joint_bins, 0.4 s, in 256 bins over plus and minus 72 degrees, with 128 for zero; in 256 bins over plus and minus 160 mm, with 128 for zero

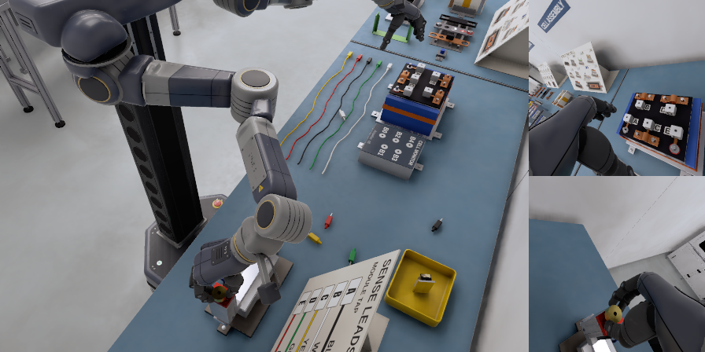R joints -23 85 87 65 -121 -96 97, 486 -370 171, 0 -1 -100, -77 -64 1, 19, tips 15 28 124, 24 63 125, 5 62 125, -10 43 56, -22 41 51. L joints 85 70 -64 104 40 -94 55, 442 510 232, 8 1 -100, -59 -81 -6, 96, tips 15 12 123, 21 -106 124, 4 -106 125, -13 -107 122, -28 -104 102. Torso joints 636. Base. Camera 754 -587 902, -38 52 -76, 81 59 -1

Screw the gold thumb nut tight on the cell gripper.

127 128 128 129 128 129 127 61 127 109 134 129 139 130 128 140 133 128 128 128 128 128 128 128 128 128 128 128 128 128 255 128 128 128 128 128 128 128 128 128 128 128 128 128 128 128 128 128 128 128
